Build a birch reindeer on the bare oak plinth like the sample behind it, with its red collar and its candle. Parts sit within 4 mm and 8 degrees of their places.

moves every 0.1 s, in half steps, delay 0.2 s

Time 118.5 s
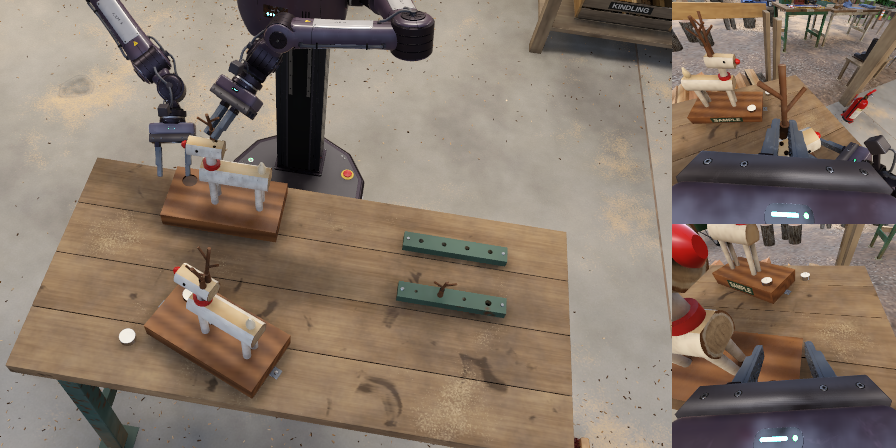C557 R415857515505557418400500494057e356791623 L442810509446550432422500562011e553760544

L504524501
L503522502
L503518502
hold
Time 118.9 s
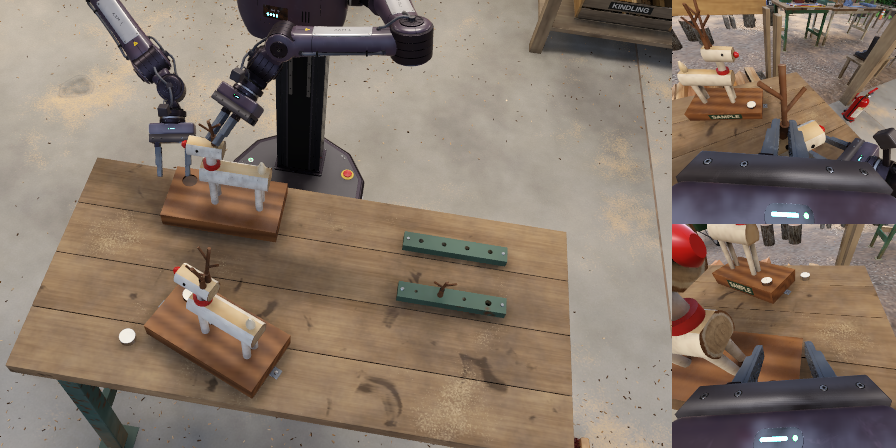C557 R414857515505557418400500494057e356791623 L442816509446550432422500562011e553762543

hold
L503500502500500500517
hold
hold
hold
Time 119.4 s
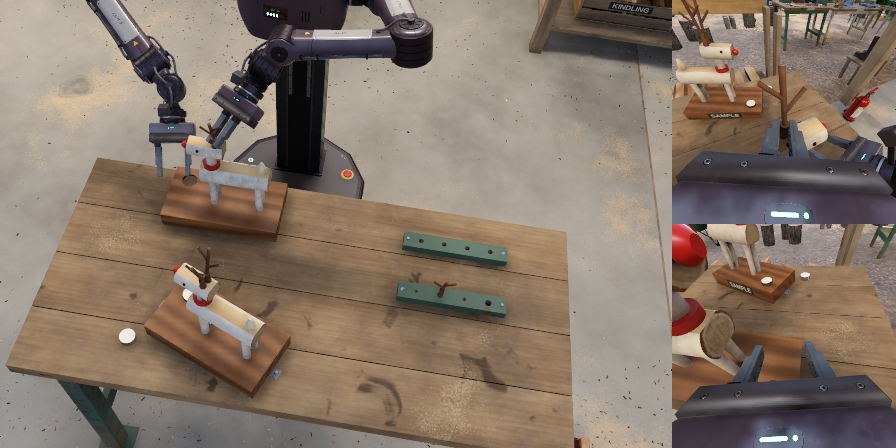C557 R414857515505557418400500494057e356791623 L442818509446550432422500562011e553764543

hold
hold
hold
hold
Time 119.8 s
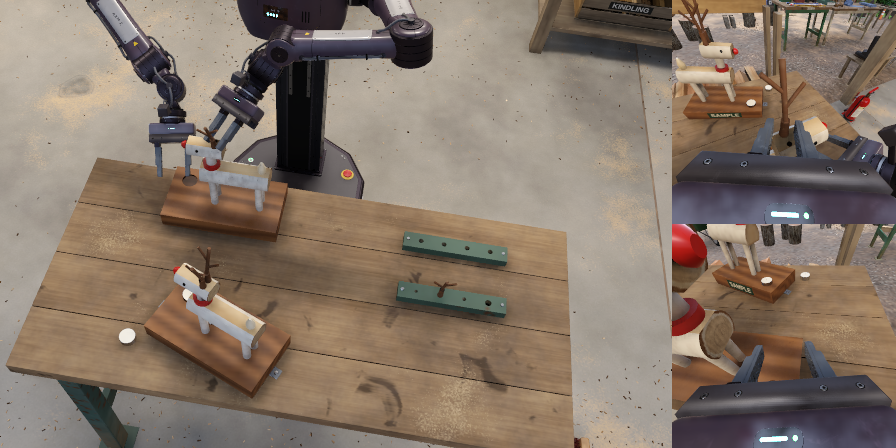C557 R415857515505557418400500494057e356791623 L442818509446550432422500562028e553764543

hold
L512490514
L523480525
L538472532
L551472532
L565482504501498498500e559490518
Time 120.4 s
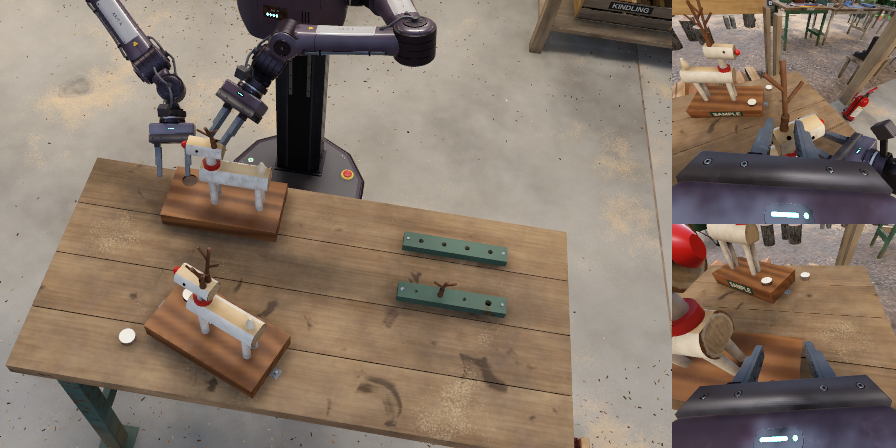C557 R414858515505557418400500494057e356791623 L445816513446550432422500562028e555763544

L574498473505496496500
L581506451505496496500
L585512442505498496500
L586512440504498495500
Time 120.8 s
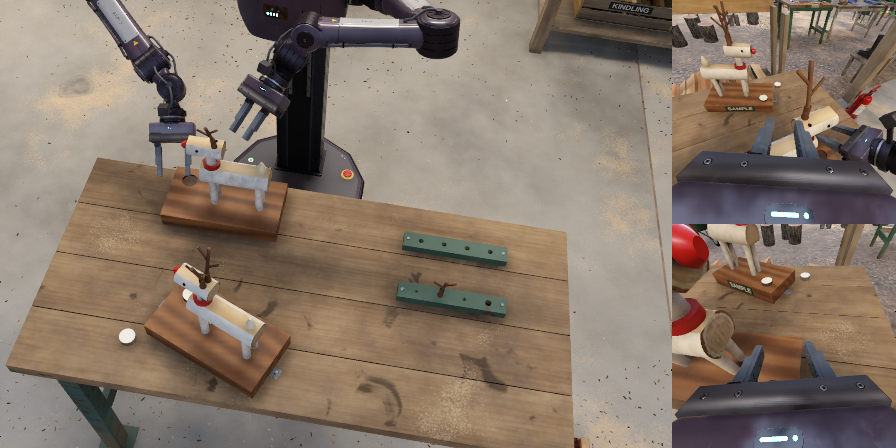C557 R414857515505557418400500494057e356791623 L460813512448552432421500561028e568761548

L585512442504496495500e568520537
L576510447e554516534
L564508456504498498500
L547506468
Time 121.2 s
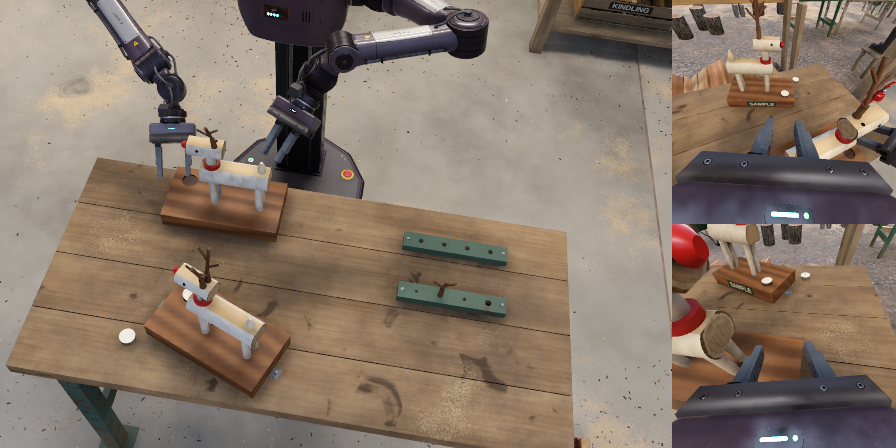C557 R415857515505557418400500494057e356791623 L478816498451556433419500559028e585766556

L530504480501498498500
L515502491
hold
hold
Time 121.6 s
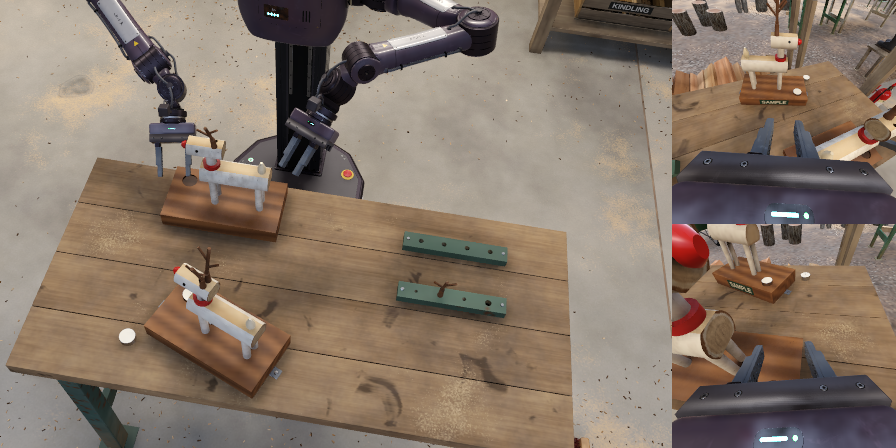C557 R415857515505558418400500494057e356791623 L487817492452557433419500558028e592769561

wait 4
L500498503
hold
hold
hold
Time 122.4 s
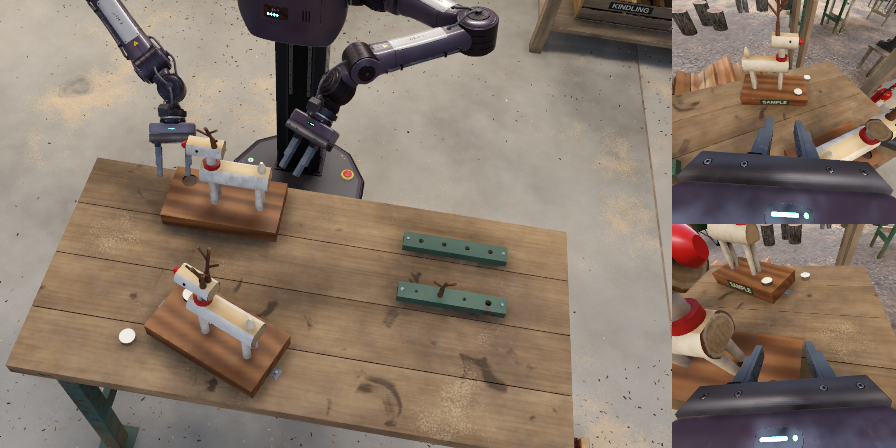C557 R415857515505557418400500494057e356791623 L487817492452557433419500558028e592769561

B505494500
B513484500
L496500499 B523473500
B530464499
B535458499
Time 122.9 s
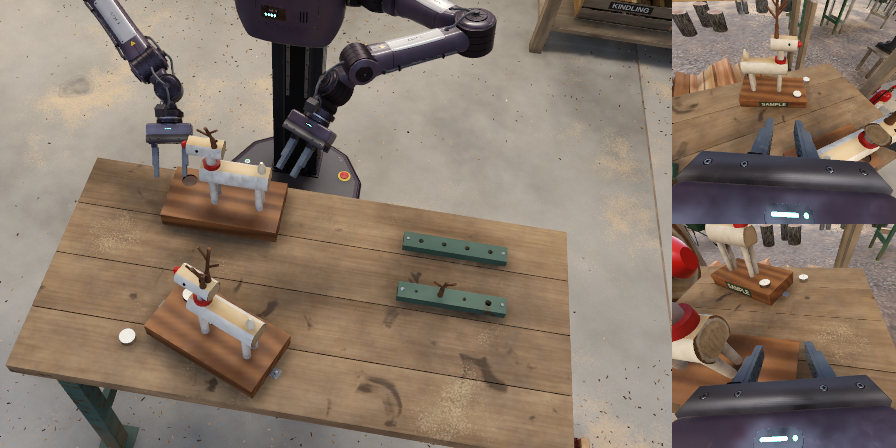C557 R411857513505557418400499494057e353791621 L484817489452557433419500558028e589769559

B538455499
B538456500
B534459500
B529465500
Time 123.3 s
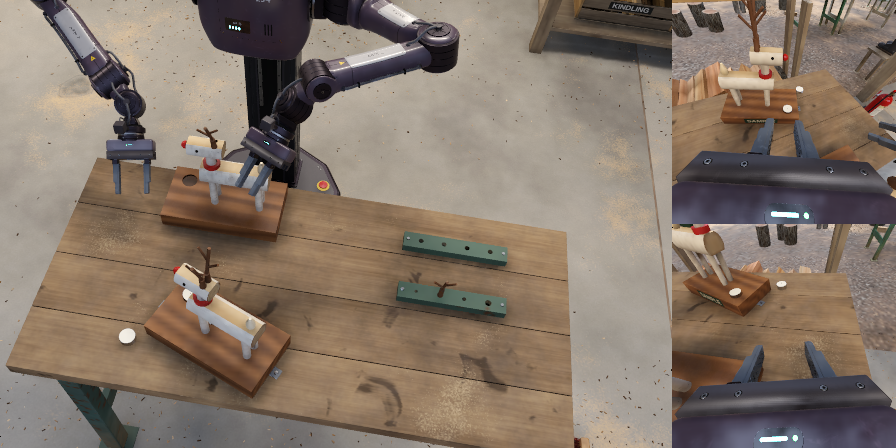C557 R388858499505558418400500494057e333791609 L460818475452558434419500558028e569769546

B522474500
B514484500
hold
hold
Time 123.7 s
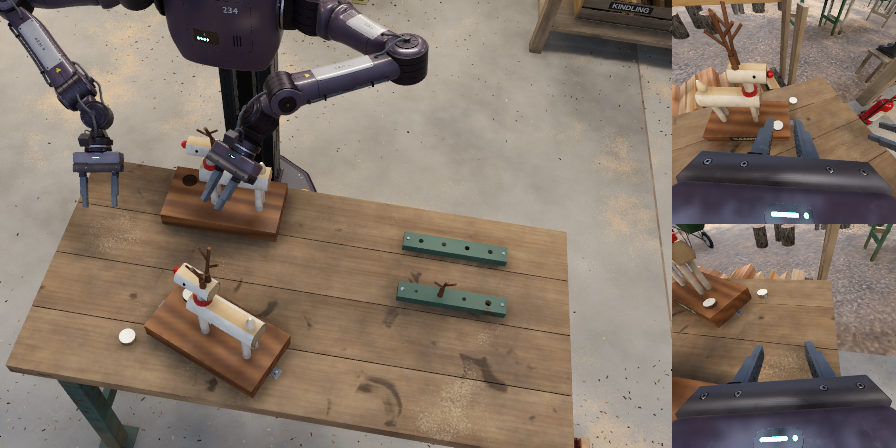C557 R372858490505558418400501494057e316791598 L444818466452558433419500558028e552769536

hold
hold
hold
hold
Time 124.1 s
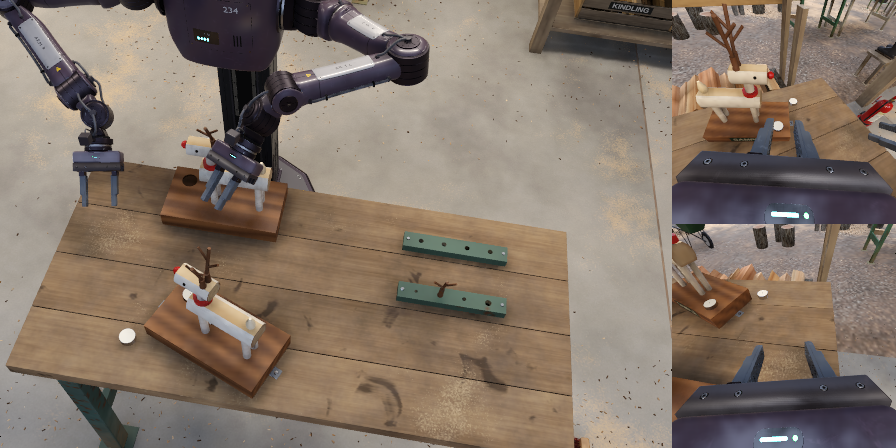C557 R373857490505557418400500494057e314791597 L446817466452557433419500558028e551769535

hold
hold
hold
hold
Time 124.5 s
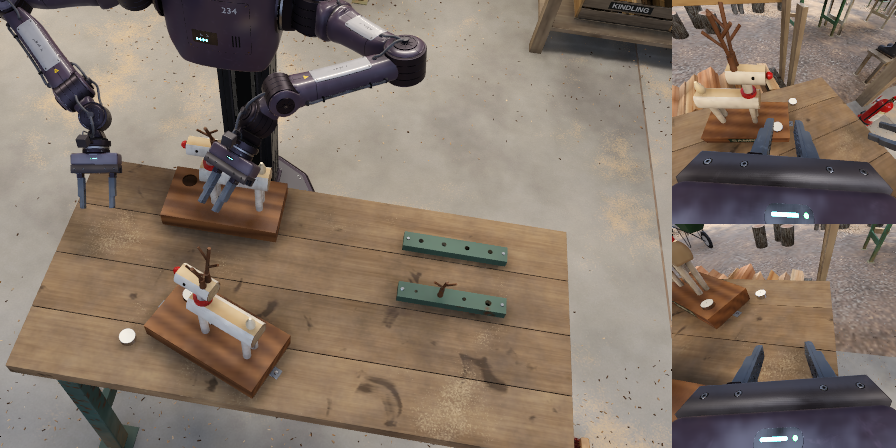C557 R372858489505558418400500494057e314791597 L444818466452557434419500558028e550769535

L516502489500494500503
L532508474498486499500
L555514461498478496500
L572516452498472496500
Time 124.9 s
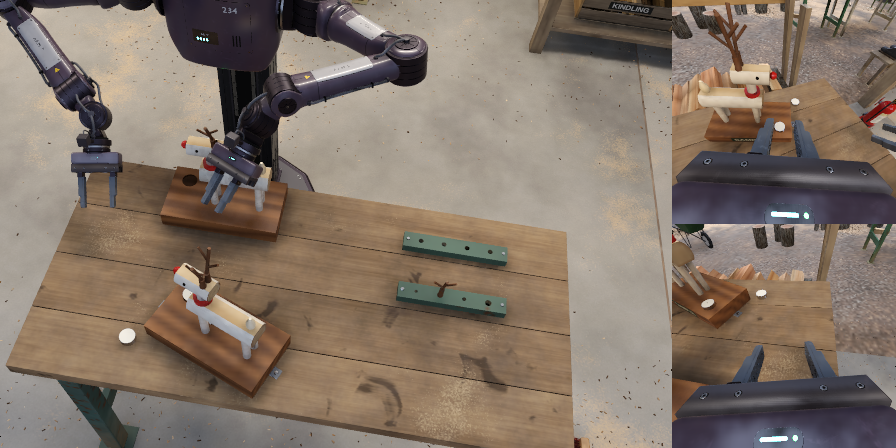C557 R372857490505557418400500494057e314791597 L447818464455557432417500556028e550769535

L583518445497468498500
L588522444498464496500e502504501
L591522447498464496500e496502495
L589520450498464496500e495504494
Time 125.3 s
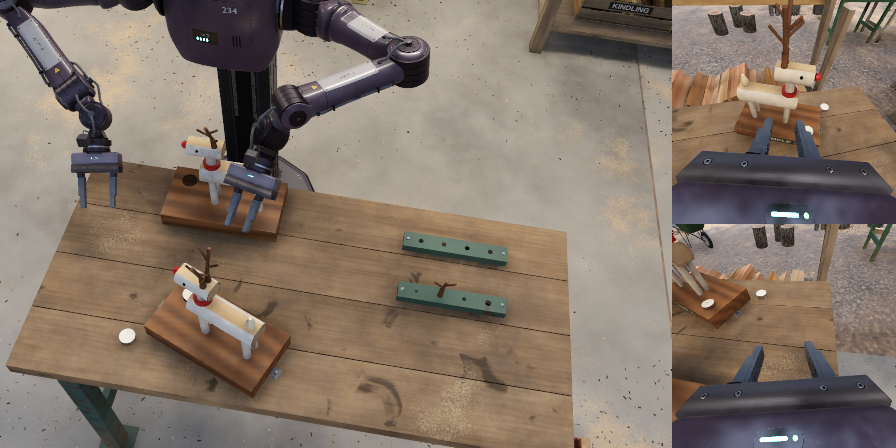C557 R372857490505557418400500494057e314791597 L463822453472557423407503536031e552771536

L590522455499462494500e490506490
L590522458499462494500e487506487
L589520463499464494500e487506487
L590520468499464494500e487508487
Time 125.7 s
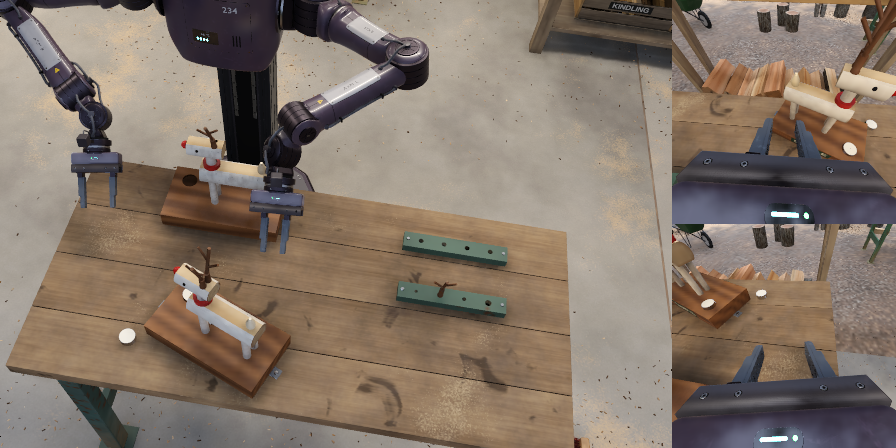C557 R372857490505557418400500494057e314791597 L483827442497557418401507509031e551772536

L589522473499462494500e481506483
L588522477499462494500
L587522481501464496500
L588522487501464496500
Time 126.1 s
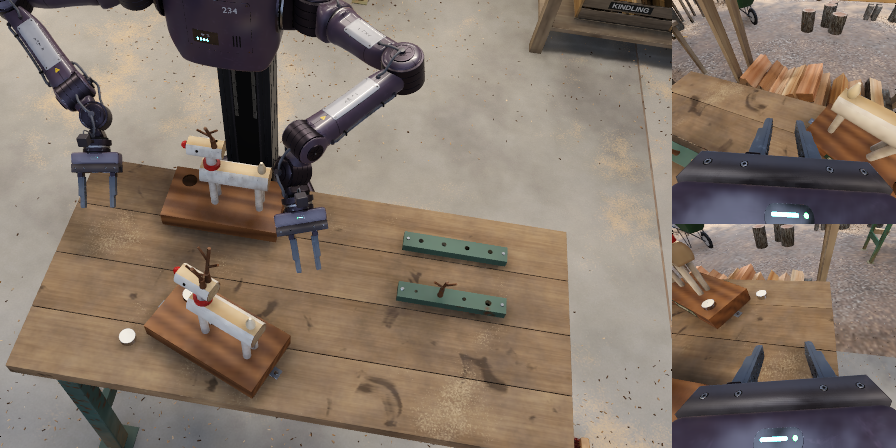C557 R372857490505557418400500494057e314791597 L503832435522557421402511481031e549773533

L587520491501462496500
L585520497502464494500
L584522502502464494500
L585522505502462497500e470512480
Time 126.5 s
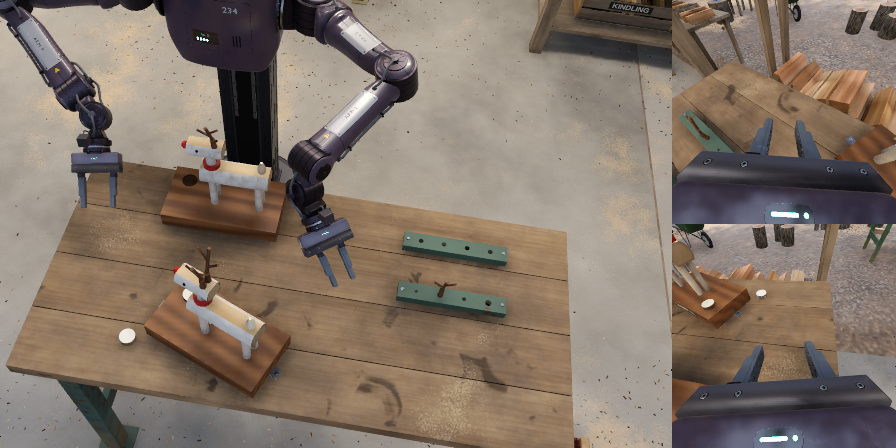C557 R372857490505557418400500494057e314791597 L522838432545557431412514455031e546776530

L583522511502464497500e472510481
L583520516504464495500
L584520522504462495500
L580522527502464497500
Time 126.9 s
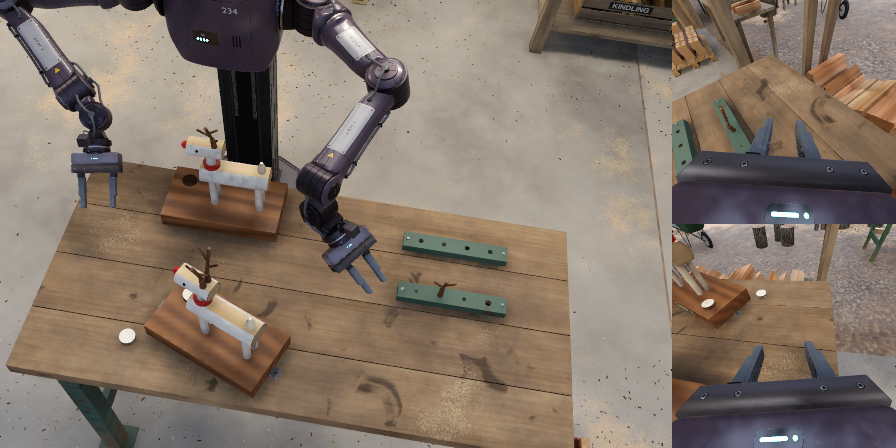C557 R372858490505558418400500494057e314791597 L541843433564556447428518433031e541779526

L580522531504464498500
L580520537505464496500
L578524543505464496500
L573530543504466498500
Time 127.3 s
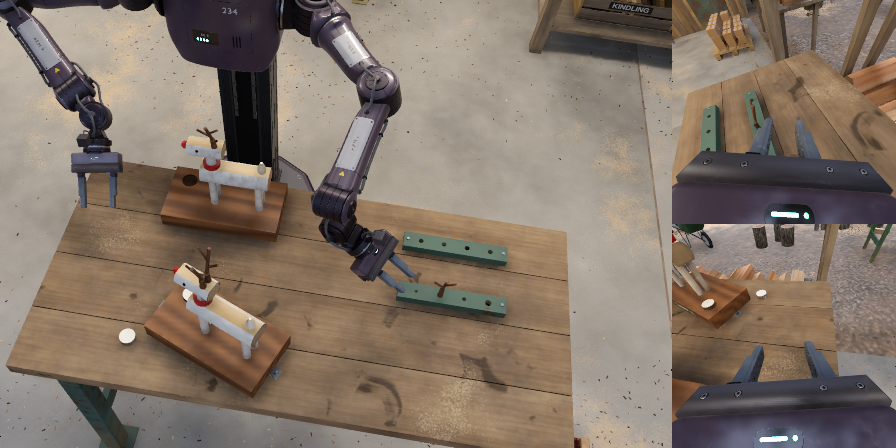C557 R372857490505557418400500494057e314791597 L559848439577556469450522416031e537783523

L559542535501472498500
L542554527501480498500
L522548517501488498500
L508532509
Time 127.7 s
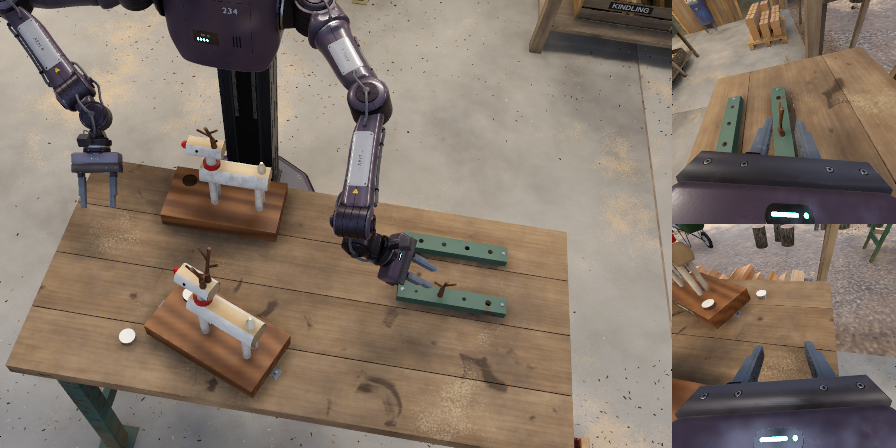C557 R372857490505557418400500494057e314791598 L573857447583555490472525407031e532789521

L499514504
hold
L499498504
hold
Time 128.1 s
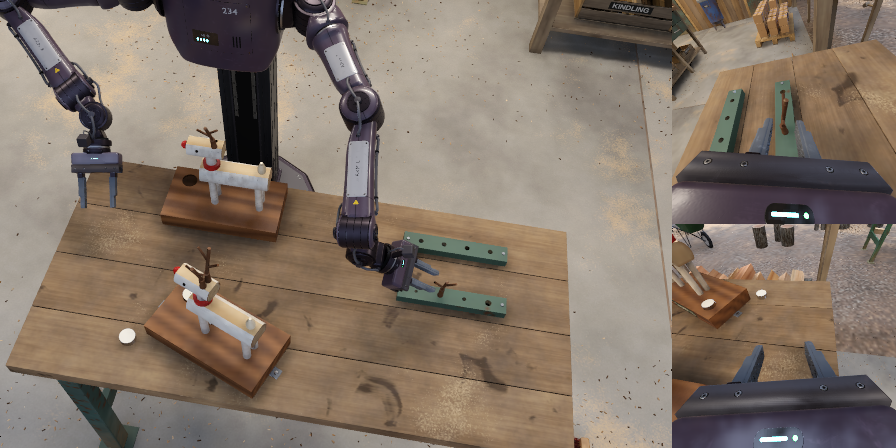C557 R372857490505557418400500494057e314791598 L575863448583555493475526407031e528794520

L502498504
L510504503
L522512501502500501500
L532518502
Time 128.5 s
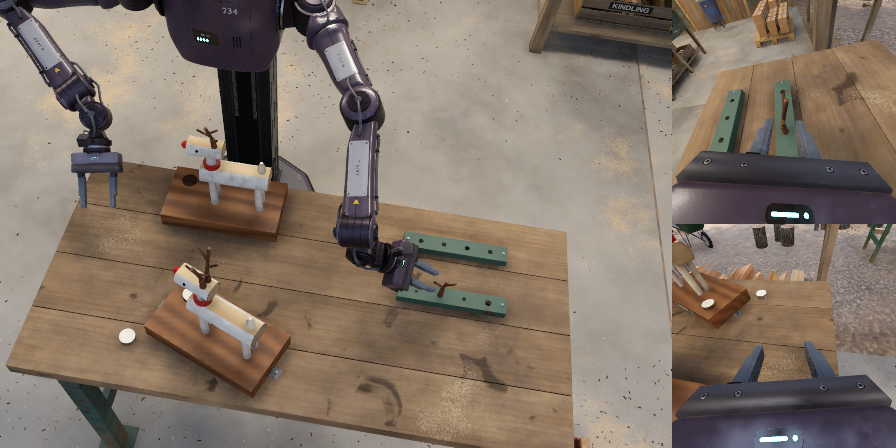C557 R372857490505557418400500494057e314791598 L576863448583555493475526407031e528794520

L534520501
L529518502
L520512503
hold
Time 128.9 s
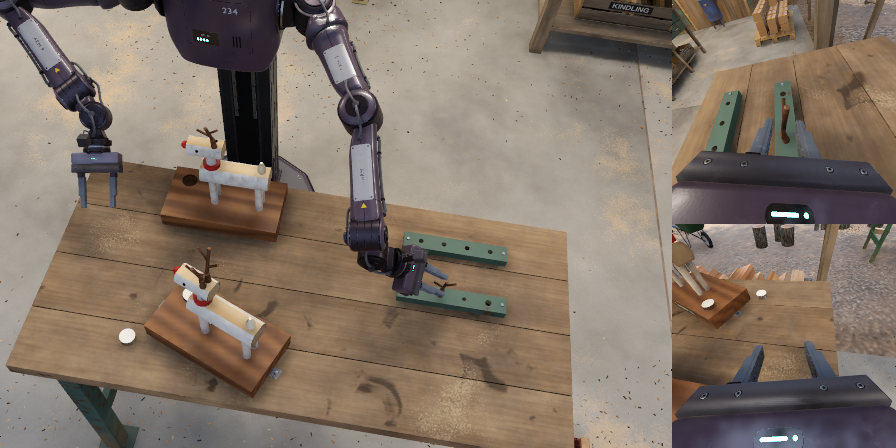C557 R372857490505557418400500494057e314791598 L582868447583555493475526407031e527797520

L502498504
hold
L499498504500500500469
hold
hold
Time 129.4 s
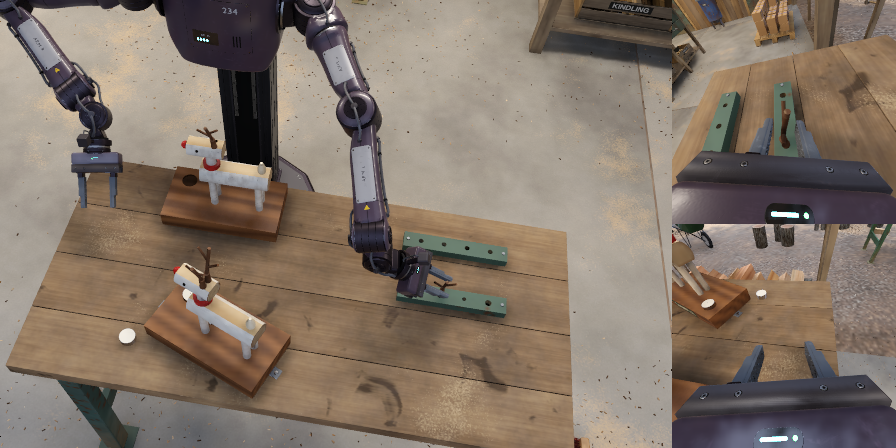C557 R372857490505557418400500494057e314791598 L585869447583555493475526407031e527798520

hold
hold
hold
hold
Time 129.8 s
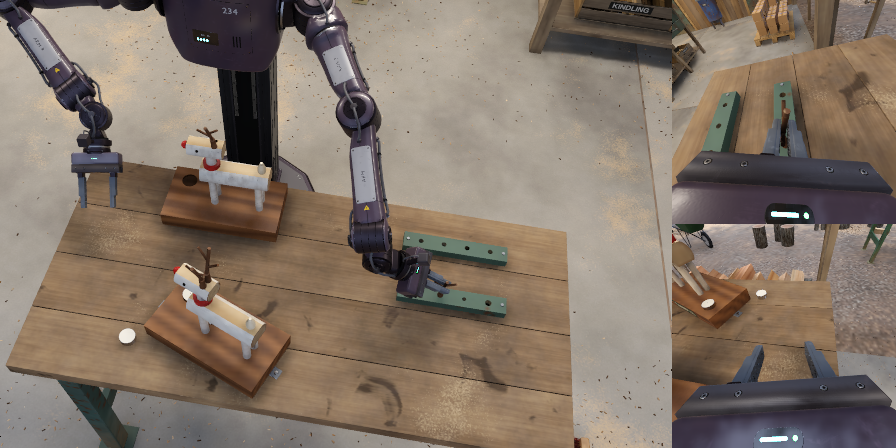C557 R372857490505557418400500494057e314791598 L584869447583555493475526407007e526799520

hold
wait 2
L498496509
hold
hold
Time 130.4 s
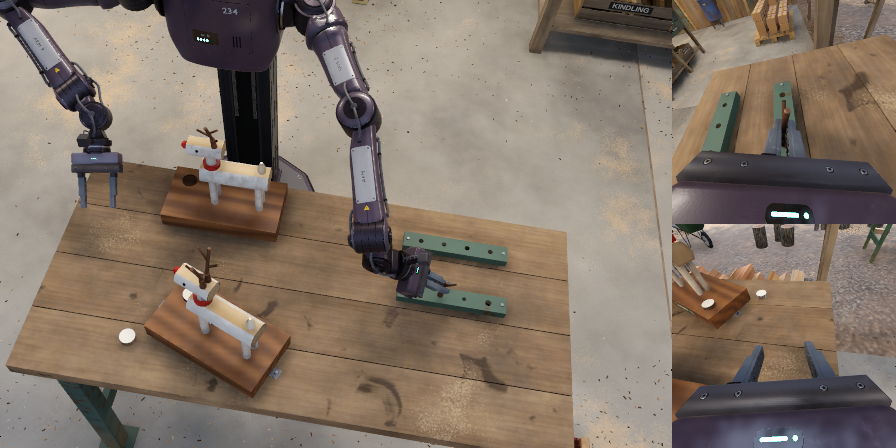C557 R372857490505557418400500494057e314791598 L584869447583555493475526407006e526798520

L498478509
L497458508
L494438508500504500500
L488430506500510500500
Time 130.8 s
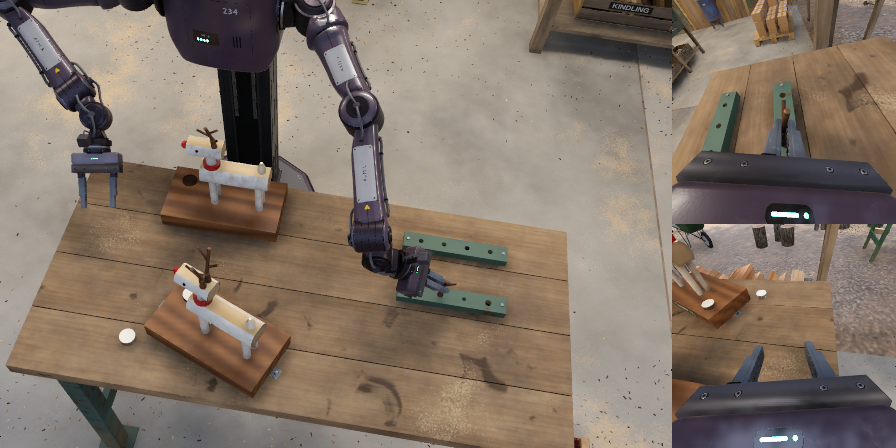C557 R372857489505558418400500494057e314791598 L584868447583555493475526407006e529797521

L478438506500518500500
L464452505500526500500
L457464507500532500500
L454472507500534500500e547470534
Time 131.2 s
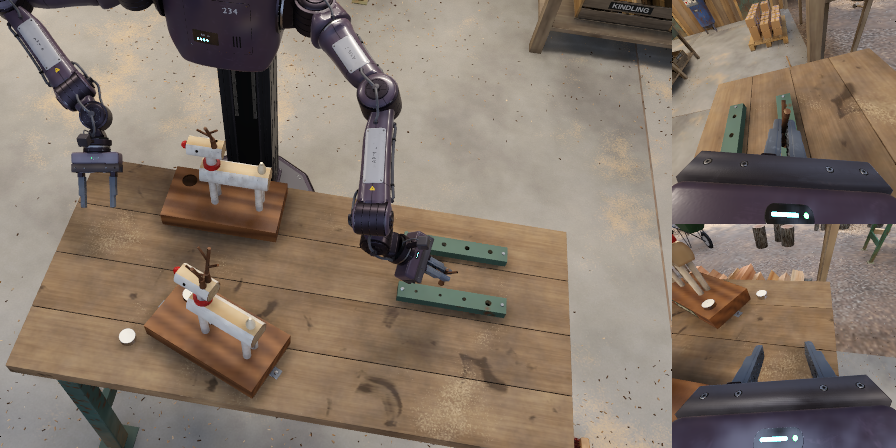C557 R372857490505557418400500494057e314791598 L581854448582555486467526409006e539787525

L451476508500536500500
L448474508500536500500
L450476509500536500500
L450476509500536500500
